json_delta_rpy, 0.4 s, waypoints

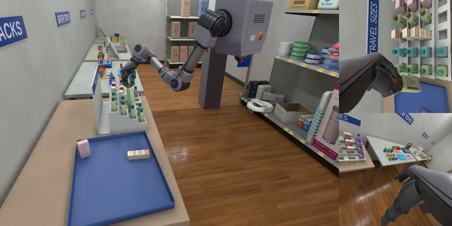R 433 -249 468, 0 0 -100, 100 0 0, 96, tips 15 -12 123, 26 105 124, 5 106 125, -16 106 122, -40 102 103. L 469 405 314, -42 35 -84, -89 -33 30, 14, tips 15 -30 125, 21 -59 125, 5 -59 126, -12 -42 56, -28 -40 51. Base. Camera -573 1117 742, 62 -64 -44, -71 -71 3

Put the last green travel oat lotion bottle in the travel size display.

{"right": {"position": {"x": -0.1, "y": 0.4, "z": -0.2}, "rotation": {"roll": 0.1, "pitch": 0.1, "yaw": 0.0}}, "left": {"position": {"x": 102.7, "y": -102.6, "z": 9.5}, "rotation": {"roll": -7.3, "pitch": -9.1, "yaw": -14.0}, "grip": 0.00, "thumb": {"thumb_x": 1.0, "thumb_y": -12.3, "thumb_z": -3.2}, "index": {"index_x": 0.0, "index_y": 5.4, "index_z": -1.7}, "middle": {"middle_x": 0.0, "middle_y": 7.0, "middle_z": -2.9}, "ring": {"ring_x": 0.1, "ring_y": 0.0, "ring_z": -0.1}, "little": {"little_x": 0.2, "little_y": -0.1, "little_z": -0.1}}}
